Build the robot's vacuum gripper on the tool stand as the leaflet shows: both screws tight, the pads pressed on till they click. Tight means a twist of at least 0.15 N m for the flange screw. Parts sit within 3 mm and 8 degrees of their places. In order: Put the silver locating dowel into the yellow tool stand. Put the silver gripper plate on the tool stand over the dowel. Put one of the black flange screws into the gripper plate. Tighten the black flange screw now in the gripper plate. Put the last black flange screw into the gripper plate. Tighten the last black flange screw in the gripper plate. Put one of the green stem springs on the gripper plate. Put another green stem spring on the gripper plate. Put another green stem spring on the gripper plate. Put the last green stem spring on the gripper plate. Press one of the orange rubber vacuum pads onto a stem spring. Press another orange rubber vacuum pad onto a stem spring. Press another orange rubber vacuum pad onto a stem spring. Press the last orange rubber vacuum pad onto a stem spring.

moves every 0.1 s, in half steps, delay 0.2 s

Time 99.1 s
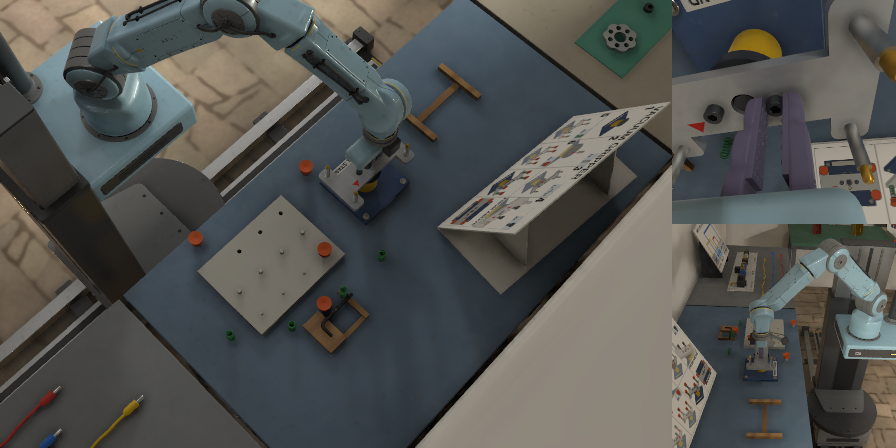C568 R529874437500600500577500564012e466778461

R502504492498614501500e513514532
R502504492500614500500
R501504493500614500500
R499504494498614501500
R499504494498614501500
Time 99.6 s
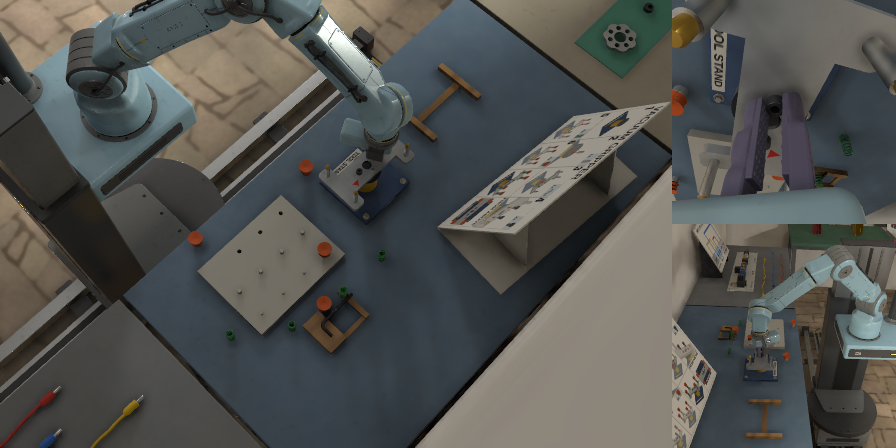C568 R530874435500600500593500462012e469781470

R497504495500614500500
R497504495500598500500
R498504497500556500500
R501502497
hold
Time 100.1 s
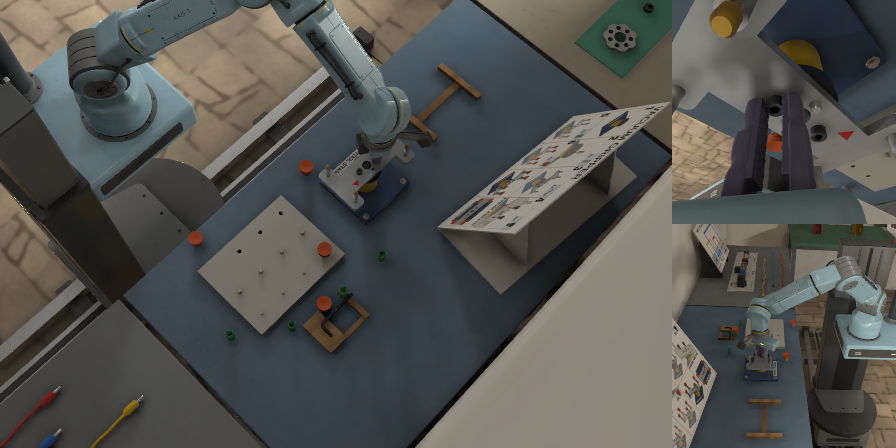C568 R528874434500600500509501400012e473787482

hold
R502502496498498501510
R503502494498490501506
R505504497500450500500
R504502502501408497500
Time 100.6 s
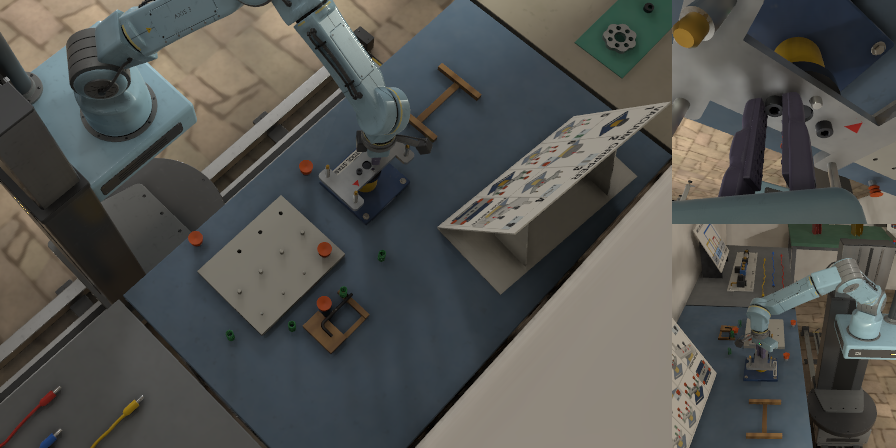C568 R529874434499600500507500400016e473788482

R506500503501388497500
R505500504500386500500
R506500506500384500500
R504498507500386500500
R502498508500386500500
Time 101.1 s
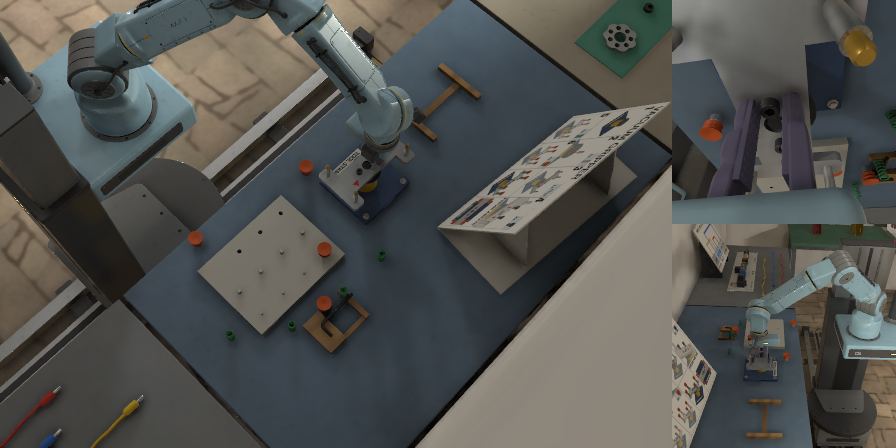C568 R530875434500600500582500443018e471784474

R500500509502386499500
R498500508502388499500
R497500506500386500500
R495498507499386498500
R494500506502388499500e485488458
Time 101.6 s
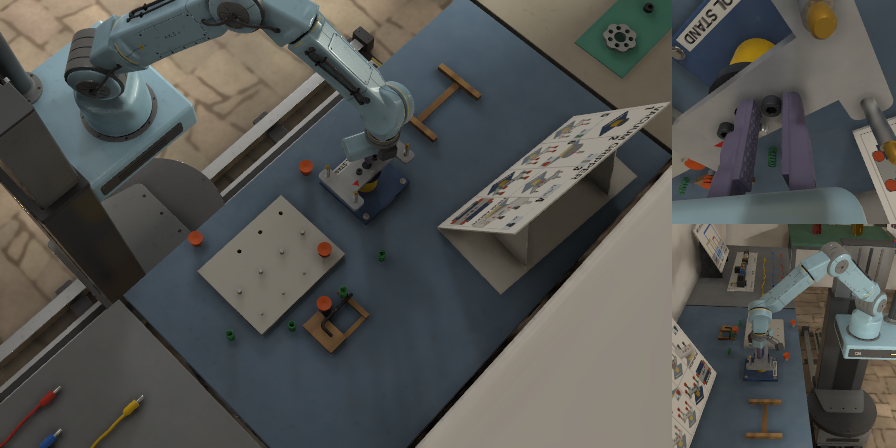C568 R530874436500600500588500547018e467780464

R493500504502386499500e486492455
R494500501500384500500e484494461
R492500502499386498500
R492500498502388499500
R491500496502386499500
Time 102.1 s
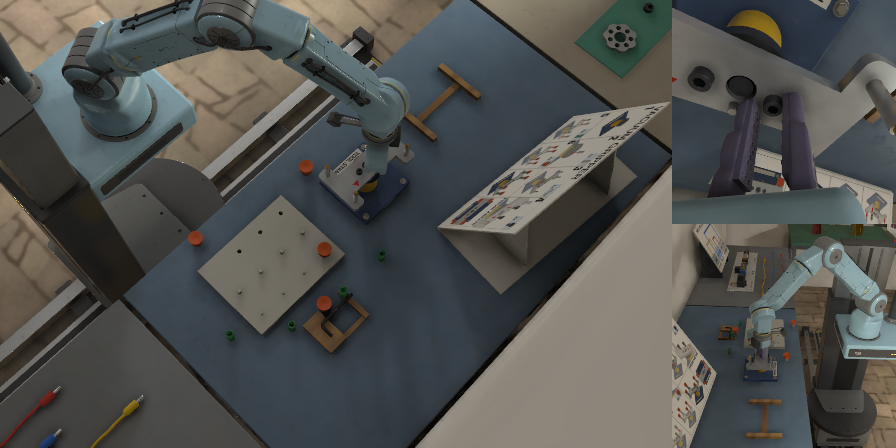C568 R529874437500600500488500599018e463777451

R493500495502386499500
R494498494501388497500
R496500493499388498500
R497500495500390500500
R499500494502390499500
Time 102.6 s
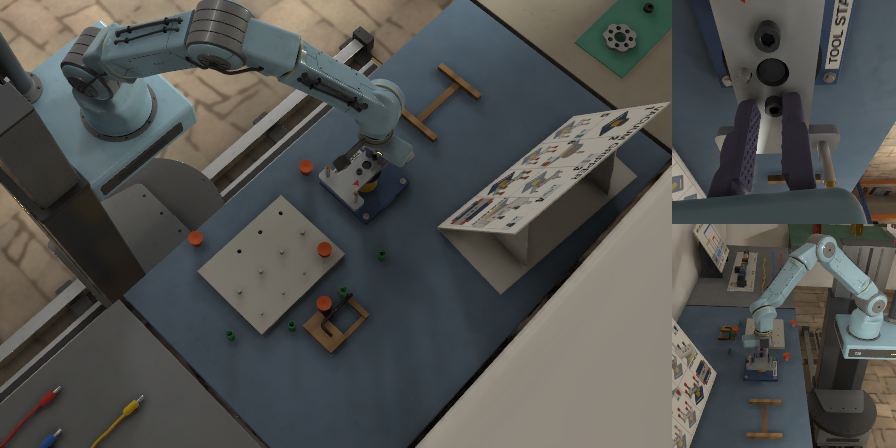C568 R527874436500600500407500536018e459777441

R500500491502392499500
R501500493500392500500
R505500493502394499500
R506500494502396499500
R504502495502424499500
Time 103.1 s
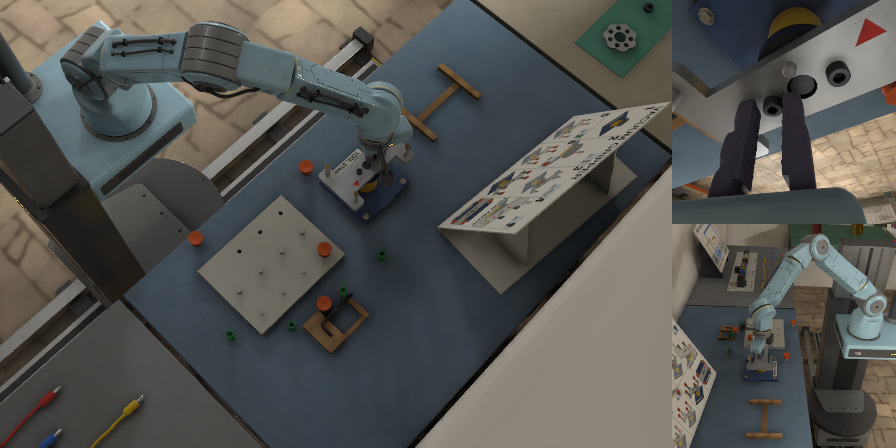C568 R527874435500600500416499446018e458780433

R502500499500466500500
hold
hold
R500500500500502500482
R501500502
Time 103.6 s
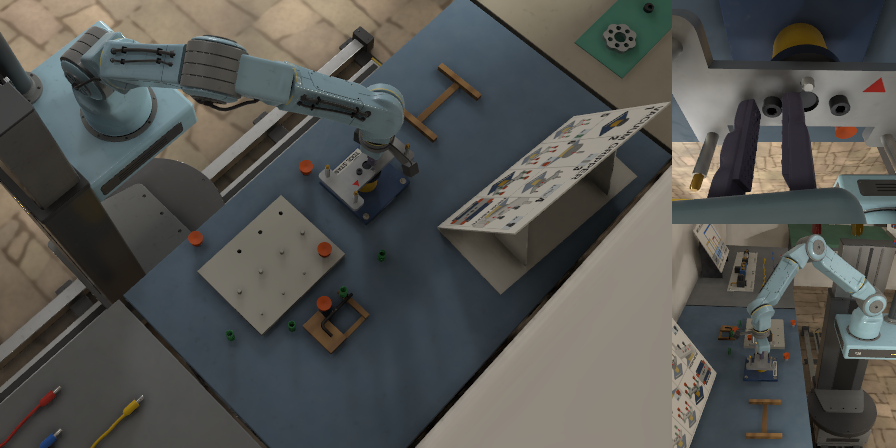C568 R528874434500600500448500414018e457782429

R500500504500508500500
R497502502500544500500
R495502503500582500500e503492517
R496502505499602503500
R496502505499610503500
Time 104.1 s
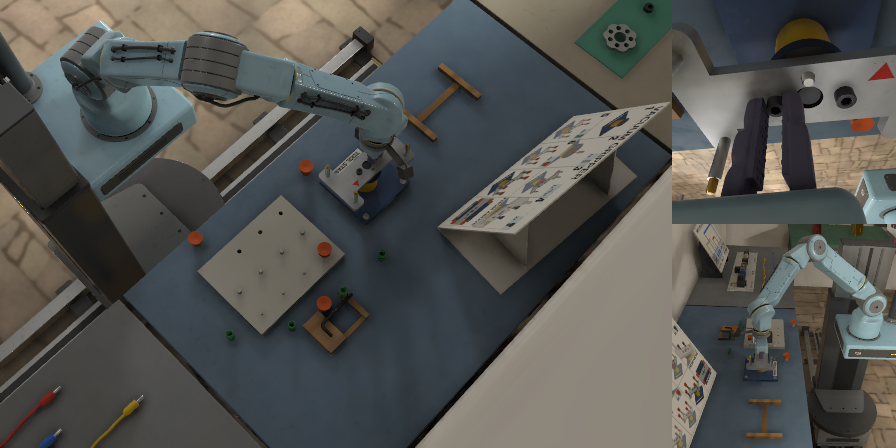C568 R528874434500600500424500435011e458781431

R497502506498612501500
R499502507498608501500
R501502506499608503500
R504502507499612503500
R506502506498614501500
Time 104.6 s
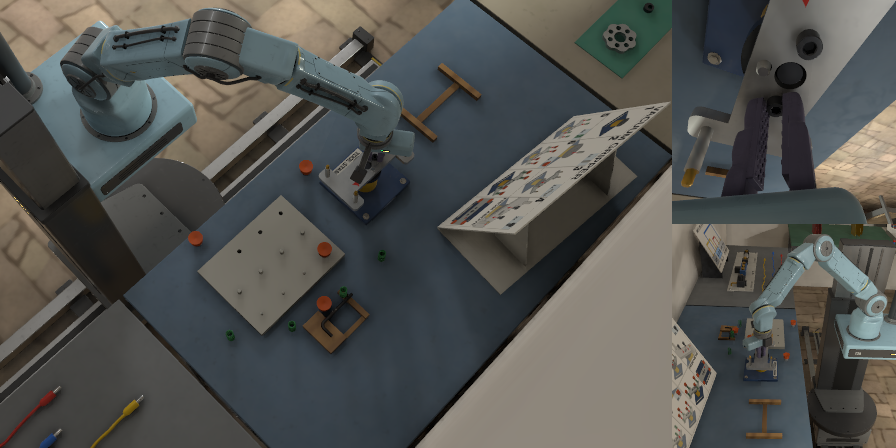C568 R527874436500600500406500534011e459778440

R506502506498614501500
R507502505498614501500e513500532
R508502502498616501500e513502532
R510502501500612500500
R509502500500612500500
